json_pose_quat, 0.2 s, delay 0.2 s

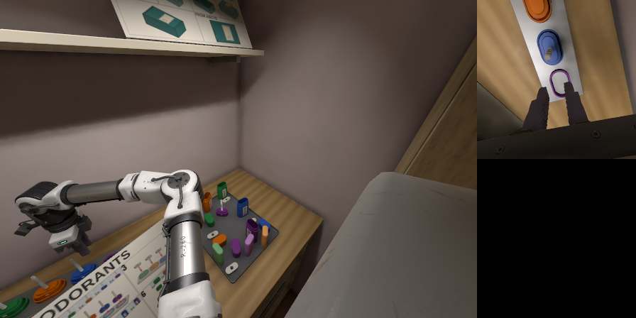R 797 107 135, 1 0 -100, 98 -18 1, 23. Base. Head -42 31. Camera 237 -60 651, 64 -58 -51, -67 -74 0
{"arm": {"position": [0.797, 0.107, 0.135], "rotation": [0.003, 0.768, 0.640, 0.002], "gripper": 0.023}, "base": [0.000, 0.000, 0.000], "head": [-0.740, 0.534]}

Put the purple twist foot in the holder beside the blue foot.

{"arm": {"position": [0.778, -0.011, 0.136], "rotation": [0.001, 0.816, 0.578, 0.004]}}
